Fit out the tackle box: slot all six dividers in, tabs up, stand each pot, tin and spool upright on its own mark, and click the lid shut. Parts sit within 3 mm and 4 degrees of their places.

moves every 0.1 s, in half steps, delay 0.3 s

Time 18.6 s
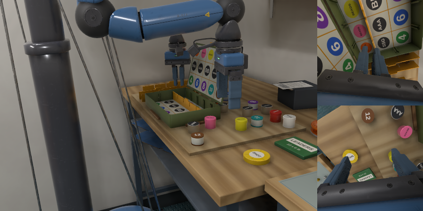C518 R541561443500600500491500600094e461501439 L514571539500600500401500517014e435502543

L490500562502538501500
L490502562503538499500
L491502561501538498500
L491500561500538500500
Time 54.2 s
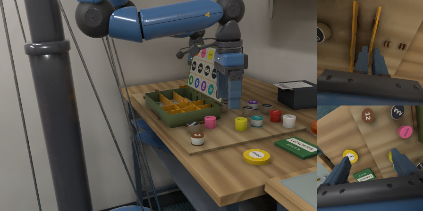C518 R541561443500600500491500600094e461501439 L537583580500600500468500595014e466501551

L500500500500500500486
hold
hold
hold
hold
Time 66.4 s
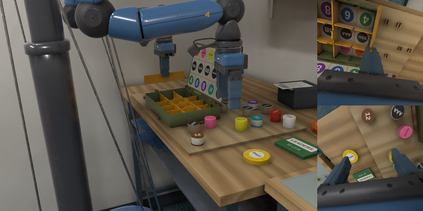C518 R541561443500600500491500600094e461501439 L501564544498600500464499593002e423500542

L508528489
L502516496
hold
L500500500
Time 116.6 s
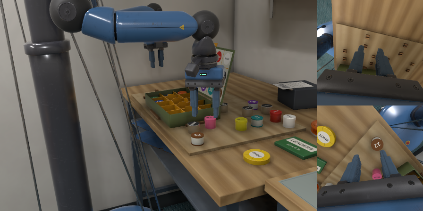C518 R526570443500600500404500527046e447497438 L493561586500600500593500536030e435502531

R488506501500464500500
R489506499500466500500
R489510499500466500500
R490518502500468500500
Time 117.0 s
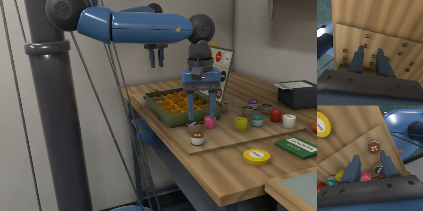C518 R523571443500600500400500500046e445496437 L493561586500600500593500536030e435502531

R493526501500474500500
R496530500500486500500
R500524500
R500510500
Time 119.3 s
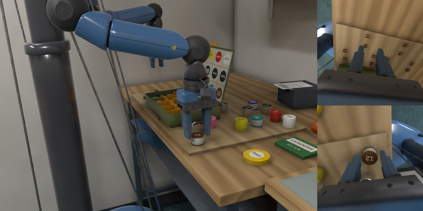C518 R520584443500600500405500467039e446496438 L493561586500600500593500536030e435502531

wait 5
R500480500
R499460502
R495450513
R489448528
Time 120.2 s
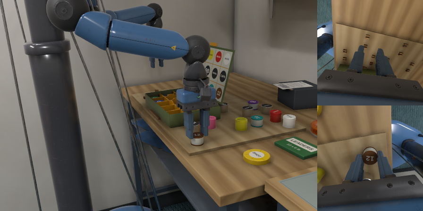C518 R520584443500600500405500468034e446496438 L493561586500600500593500536030e435502531

R485450551
R479458570500502500500
R472472583
R471486589
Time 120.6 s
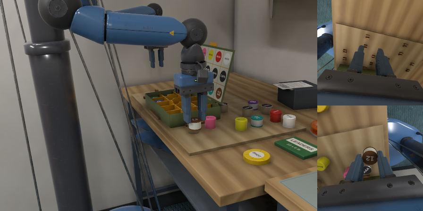C518 R519572448500600500405500468034e443495434 L493561586500600500593500536030e435502531

R472494591
R473498590
R478498576
R483500559
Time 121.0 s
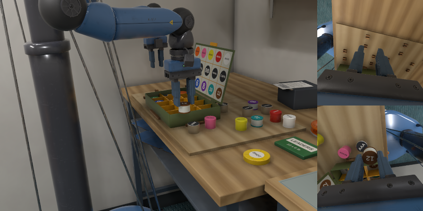C518 R513567463501600499405500468034e449495418 L493561586500600500593500536030e435502531

R487512538
R493528521
R498536508
R499532502
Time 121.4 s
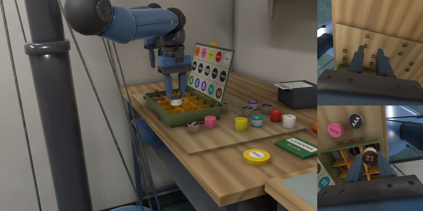C518 R508567481500600500405500468034e463498415 L493561586500600500593500536030e435502531

R500520500
R500508500
hold
hold
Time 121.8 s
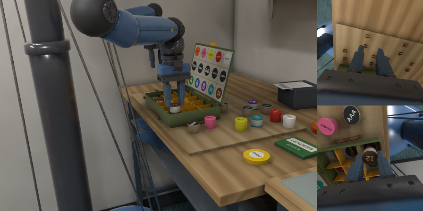C518 R507573482500600500405500469034e465499417 L493561586500600500593500536030e435502531

R500506500
R500514500
R500514500
R499514502
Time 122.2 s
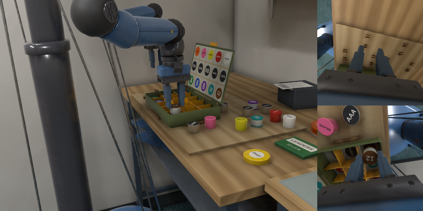C518 R507575483500600500405500469034e465499417 L493561586500600500593500536030e435502531

R499516502
R500518500500500500509
R500516500
R500514500
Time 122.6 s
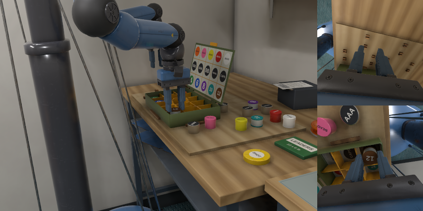C518 R507578483500600500405500468034e466499417 L493561586500600500593500536030e435502531

R500508500
hold
hold
hold
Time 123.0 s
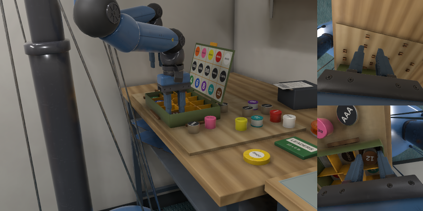C518 R507582483500600500405500469035e466499418 L493561586500600500593500536030e435502531

hold
R500500500500500500510
R500500500500500500503
hold
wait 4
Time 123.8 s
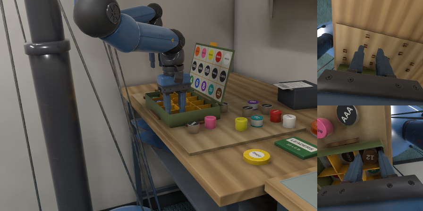C518 R507582483500600500405500469038e466499418 L493561586500600500593500536030e435502531

R500500500500500500493
hold
hold
hold
R500488500
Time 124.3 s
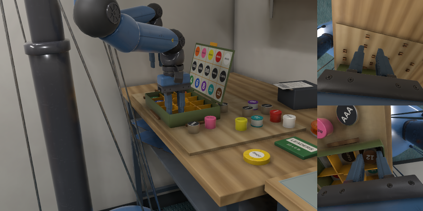C518 R507582483500600500405500469030e466499418 L493561586500600500593500536030e435502531

R500470500
R505460498
R514460496
R532470492
R558482485
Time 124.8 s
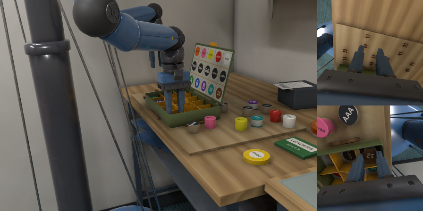C518 R507579483500600500405500469030e466499417 L493561586500600500593500536030e435502531

R583490480
R598496477
R606498475
R609498474
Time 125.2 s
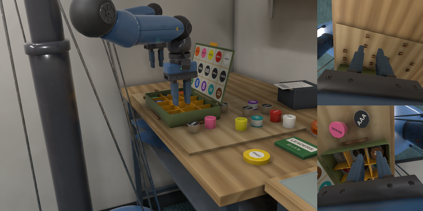C518 R513572481500600500405500468030e464500421 L493561586500600500593500536030e435502531

R608498476
R608498476
R610498477498498499517
R609500478
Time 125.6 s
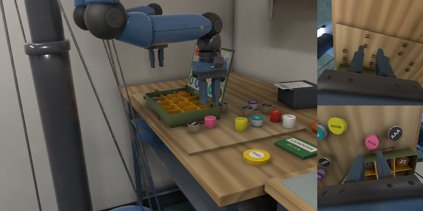C518 R537571476500600501405500469030e470502434 L493561586500600500593500536030e435502531

R608502480
R608502480
R605502481
R600500483
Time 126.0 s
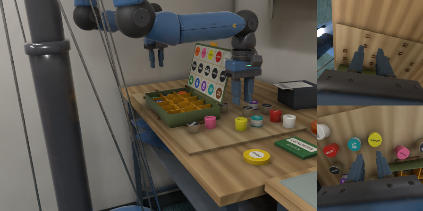C518 R561571471499600500405500468030e487503443 L493561586500600500593500536030e435502531

R583504485
R560512489
R533520493
R511524497
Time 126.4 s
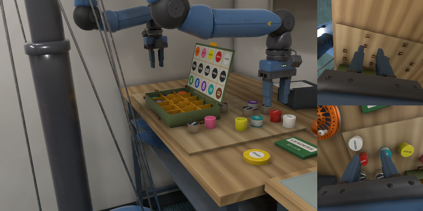C518 R584572467499600500405499468047e508498447 L493561586500600500593500536030e435502531

R501520498
R498508499
hold
hold
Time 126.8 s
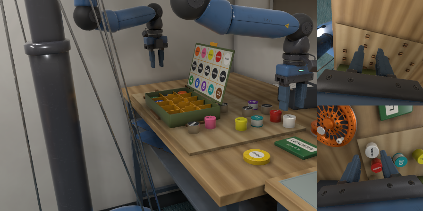C518 R593576465500600500405500468047e518494448 L493561586500600500593500536030e435502531

hold
R496510500
R494520499
R492522498
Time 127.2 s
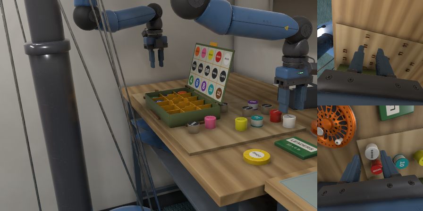C518 R593577465500600500405500468047e518494449 L493561586500600500593500536030e435502531

R496518498
R496512498
hold
hold
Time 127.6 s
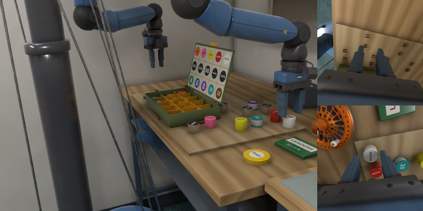C518 R592581465500600500405500468047e519494449 L493561586500600500593500536030e435502531

R500498500500500500460
R500500500500500500460
R500500500500500500460
hold
R500498500500500500465
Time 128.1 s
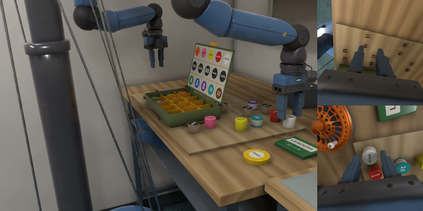C518 R592582464500600500405500468047e519494449 L493561586500600500593500536030e435502531

hold
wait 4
R504484502
R505464503
R494452506
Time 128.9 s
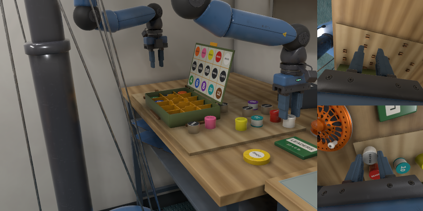C518 R592582464500600500405500468034e519494449 L493561586500600500593500536030e435502531

R477450508502502501500
R456450511
R434456513
R417474515
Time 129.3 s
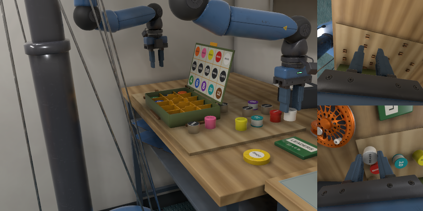C518 R592576465500600500405500468034e516495448 L493561586500600500593500536030e435502531

R409490518500502500500
R402498518
R398500518
R398494518502502501500
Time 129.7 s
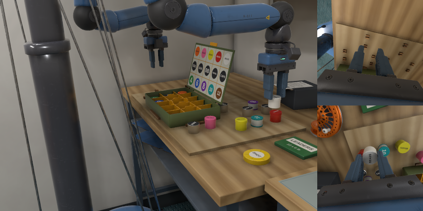C518 R578567468500600501405500469034e502500446 L493561586500600500593500536030e435502531

R400490517504502502500
R414490522
R431492532
R446496551499498502500
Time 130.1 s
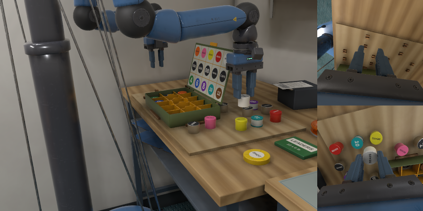C518 R556566472501600501405501470034e482503441 L493561586500600500593500536030e435502531

R457500568 L502500501
R472508569500498500500
R483518559500498500500
R489528537500498500500
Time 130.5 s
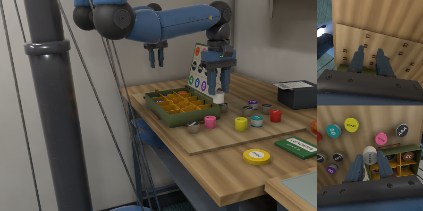C518 R540564479500600501405500470034e473503435 L493561586500600500593500536030e435502531

R495536518
R499536506
R500530500
R500518500
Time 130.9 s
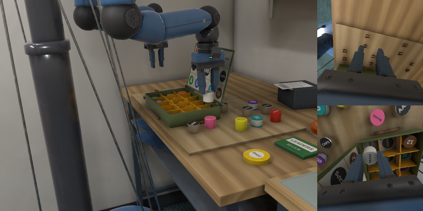C518 R535568491500600500405500468034e477503437 L493561586500600500593500536030e435502531

hold
hold
hold
R501506498
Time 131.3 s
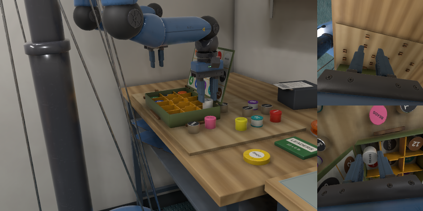C518 R535575492500600500405500468034e477503438 L493561586500600500593500536030e435502531

R501512498
R500514500
R500514500
R500512500
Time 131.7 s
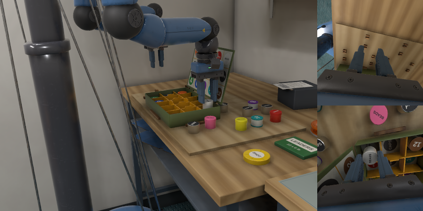C518 R535576492500600500405500468034e478503438 L493561586500600500593500536030e435502531

R500512500500500500509
R498510499
R498508499
hold
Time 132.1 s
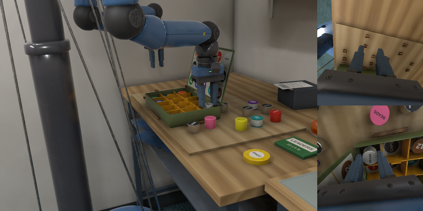C518 R535579492500600500405500468034e478503438 L493561586500600500593500536030e435502531

hold
hold
R500500500
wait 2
R500500500500500500510
R500500500500500500503
hold
